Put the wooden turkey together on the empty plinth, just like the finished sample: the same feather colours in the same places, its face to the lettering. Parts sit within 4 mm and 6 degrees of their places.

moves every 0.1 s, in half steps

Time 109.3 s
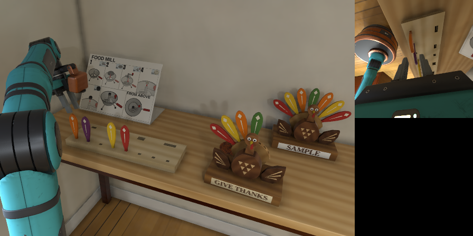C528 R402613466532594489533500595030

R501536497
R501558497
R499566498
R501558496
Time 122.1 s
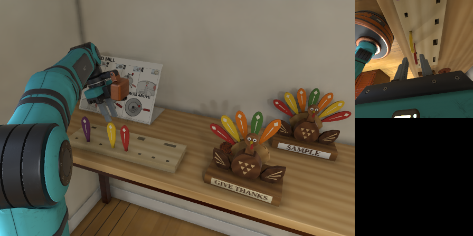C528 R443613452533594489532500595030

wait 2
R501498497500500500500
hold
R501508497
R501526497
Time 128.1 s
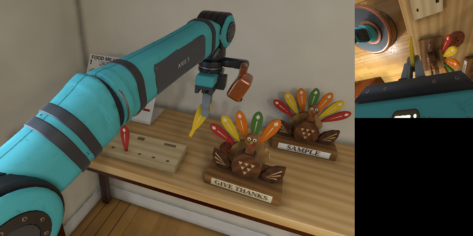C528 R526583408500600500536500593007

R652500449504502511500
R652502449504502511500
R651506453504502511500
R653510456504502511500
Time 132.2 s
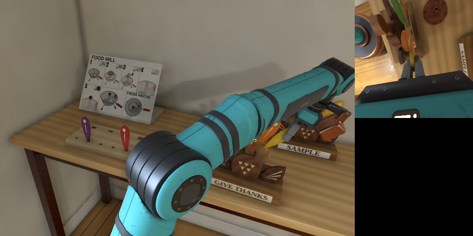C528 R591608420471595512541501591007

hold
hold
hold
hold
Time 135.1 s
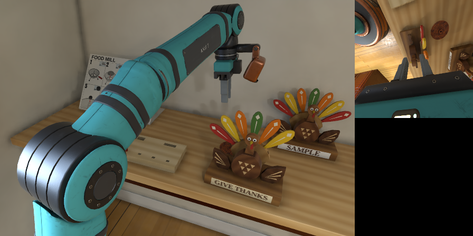C528 R538580430515599493537501593030

R344522526492496475500
R345522531490498474500
R346522534490498474500
R349524537489498472500
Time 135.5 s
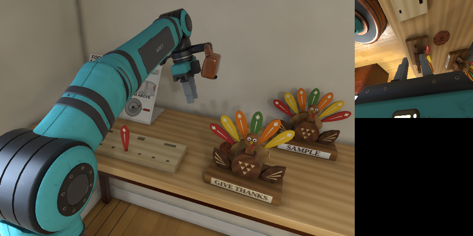C528 R509585436533594487536500593030

R352532538489496472500
R353542535490496474500
R353550530490496474500
R356558525491498476500
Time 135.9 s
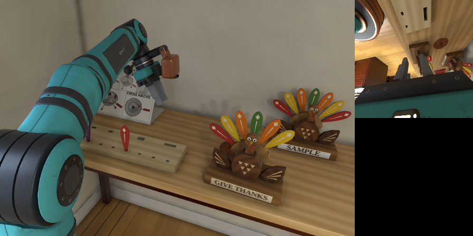C528 R487590442546587483534500594030

R361566521491498476500
R373576518493498479500
R390582514493498481500
R422578508495498487500
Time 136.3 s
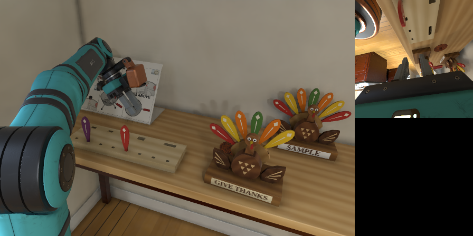C528 R465603445558579480533500595030

R453568504
R477544501
hold
hold
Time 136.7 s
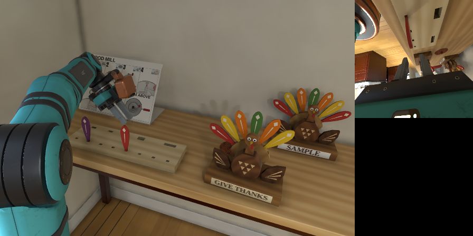C528 R459612446561577479532500595030

hold
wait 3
R505498496
hold
hold
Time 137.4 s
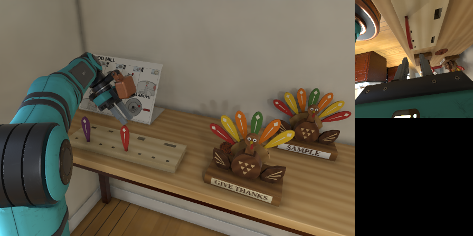C528 R459612446561577479532500595030

hold
hold
R501514497
R501534497
R501556497
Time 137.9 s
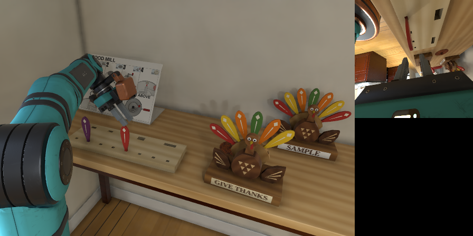C528 R459614446561577479532500595030

R501566497
R501560496
R501546496
R501526496500500500500
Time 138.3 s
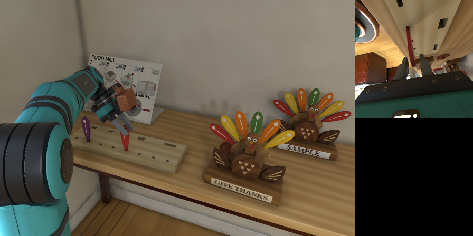C528 R459625446561577479532500595030

hold
hold
hold
hold
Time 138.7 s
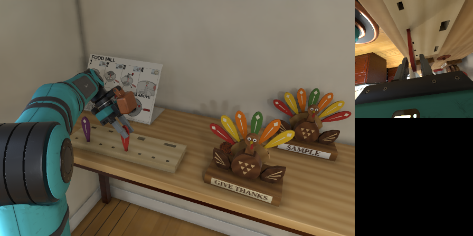C528 R459626446561577479532500595030

R499498498500500500470
hold
hold
R501496497
R501492497
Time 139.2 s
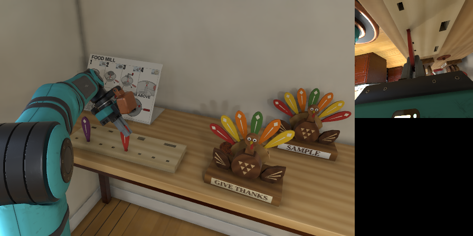C528 R459626446561577479532500595007

R501484497
R501472497
R501460497
R501450497
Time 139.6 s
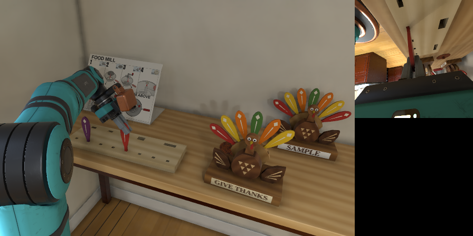C528 R459622446561577479532500595007

R501444497
R501450497
R501466497
hold
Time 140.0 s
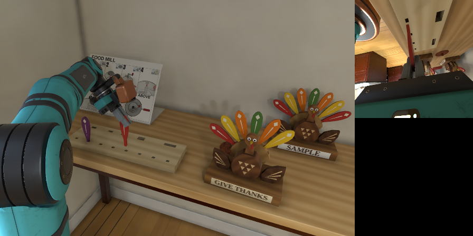C528 R459615446561577479532500595007

hold
hold
hold
R513484494501500502500
R528468488501500504500
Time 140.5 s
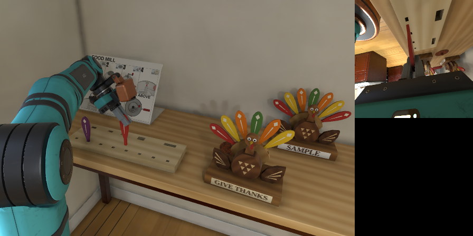C528 R460614446561577479532500595007

R559456476503502508500
R588452466506502513500
R615454454508502516500
R630456448508502518500
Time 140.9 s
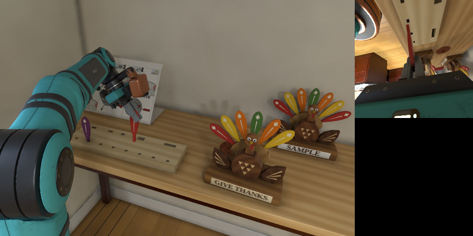C528 R472607442555581480533500594007

R639460444507502519500
R641464443507502519500
R643466442507500521500
R641468438509500520500
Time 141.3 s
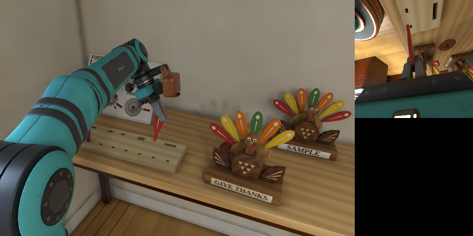C528 R498601432543589484534501594007

R638474429510502522500
R633482422511502524500
R631490416511502524500
R631498415510502522500
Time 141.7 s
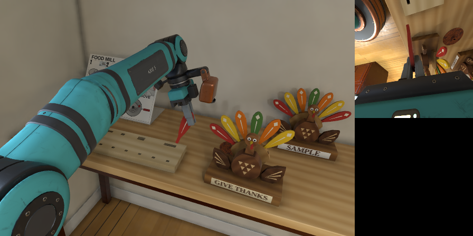C528 R518598421532594488535500594007

R634504418508502522500
R635506421508502521500
R638508424508502521500
R639508428507502519500
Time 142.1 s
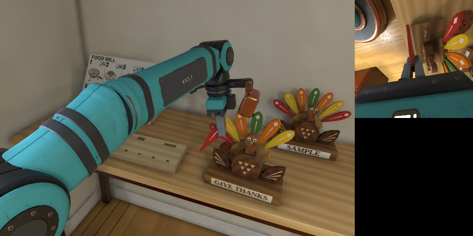C528 R540600408519598493536500593007

R641508431507502519500
R642508436508502521500
R645508441508502520500
R645510449509502522500
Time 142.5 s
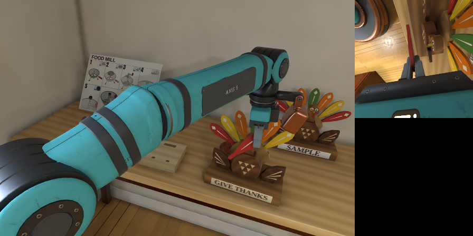C528 R564601397507600498537500593007

R647510459509504522500
R648512471510504524500
R643514491510502524500
R635516513510502524500
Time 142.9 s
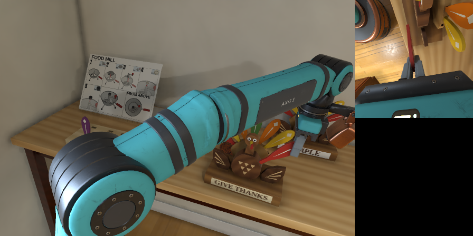C528 R589603392493600503539500592007

R620520543510502524500
R602524568510502524500
R571530585511502521500
R537534591510502518500
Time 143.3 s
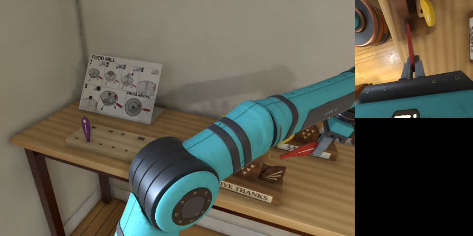C528 R608607401479597509540500592007

R500534576507502512500
R481530556
R479520531502500504500
hold
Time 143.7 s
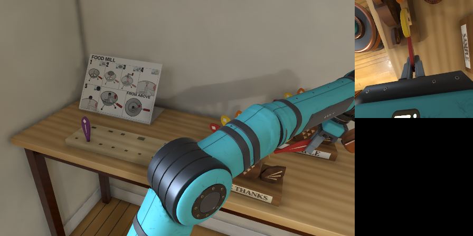C528 R607613412474596512540500592007

hold
hold
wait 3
R496496500
R494496501
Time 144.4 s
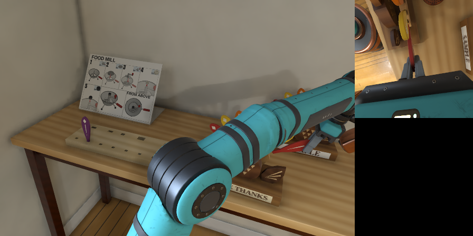C528 R607614413473596512540500592007

hold
hold
hold
R489502500
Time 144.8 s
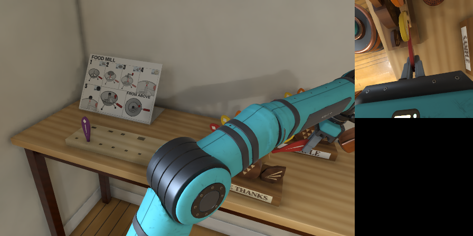C528 R606614413473596512540500592007

R482506504
R475510507500502500500
R477510508
R483506505
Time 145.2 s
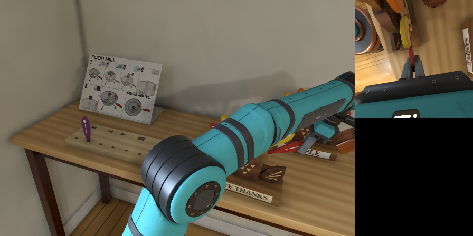C528 R603616414473596512541500591007

hold
hold
hold
R488502503
R481508506
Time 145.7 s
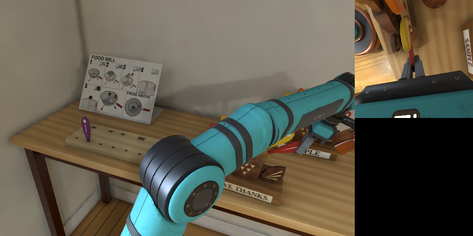C528 R603616414473596512541500591007

R475512509
R477510508
R485506505
hold
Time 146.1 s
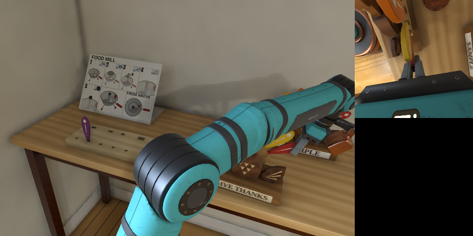C528 R599618416473596512541500591007

R494500501
hold
hold
R496500500500500500523
hold
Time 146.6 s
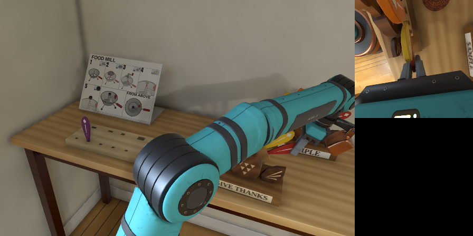C528 R599619416473596512541500591021

hold
R497496499
R501486497
R505470496
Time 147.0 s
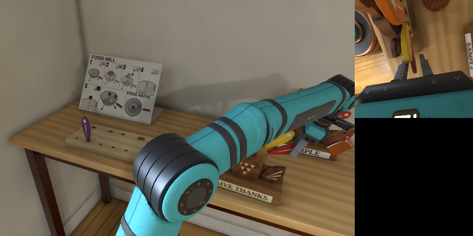C528 R599617416473596512541500591030

R510450493
R516432491
R518418487498498496500
R521404479497498493500
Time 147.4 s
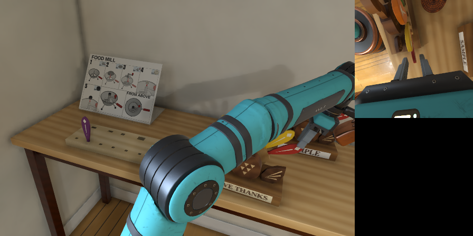C528 R602607414474596511541500591030

R510398469495500489500
R489398455494500485500
R461410441493500484500
R435424433493500484500
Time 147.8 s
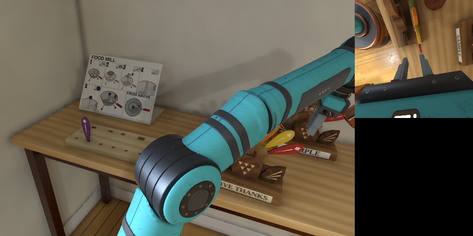C528 R600591407482598508541500591030

R411446428493500484500
R392466425493500484500
R377482426492500482500
R372492430492500482500
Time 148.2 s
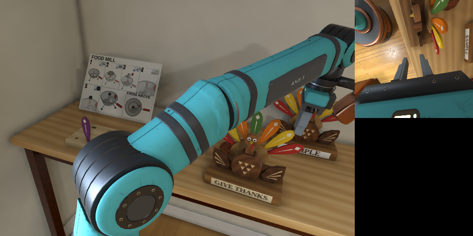C528 R583586395492600504541500591030

R384496442492500482500
R404494457493500485500
R434494475
R463494486498500495500
